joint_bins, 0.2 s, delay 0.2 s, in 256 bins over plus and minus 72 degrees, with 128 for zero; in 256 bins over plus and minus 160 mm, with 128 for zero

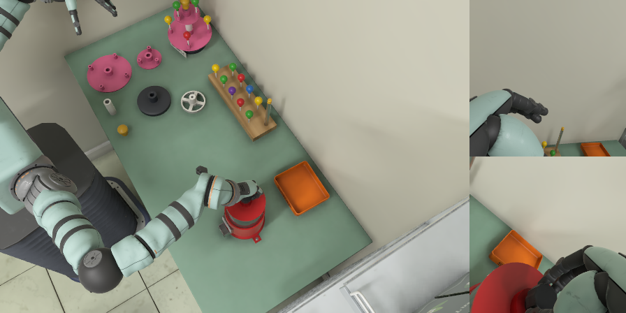R joints 37 117 -38 101 108 -57 50, 445 -544 240, -2 -1 -100, 93 -36 -1, 24, tips 14 22 104, 18 58 105, 3 59 105. L joints 94 44 -23 113 -134 98 -105, 404 -27 523, -6 -85 -53, -100 8 -2, 81, tips 13 10 103, 18 -89 104, 3 -89 105. Torso joints 263. Camera 201 -787 1335, 25 30 -92, 75 -66 0

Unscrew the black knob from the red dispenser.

133 120 126 113 157 108 85 35 129 125 129 128 131 129 128 130 129 128 128 128 128 128 128 128 255 128 128 128 128 128 128 128 128 128 128
